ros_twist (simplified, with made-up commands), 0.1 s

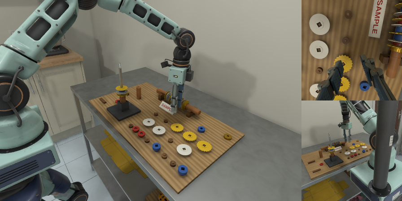R 580 -116 113, -1 0 -100, 92 38 -1, 41. Base. Camera 92 -548 510, 54 68 -50, 79 -62 1

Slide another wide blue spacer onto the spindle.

twist: {linear: {x: 0.099, y: -0.179, z: -0.085}, angular: {x: 0.01, y: 0.00, z: -0.22}}
gripper: {position: 0.041}
cmd_vel: {linear: {x: 0.000, y: 0.000}, angular: {z: 0.00}}
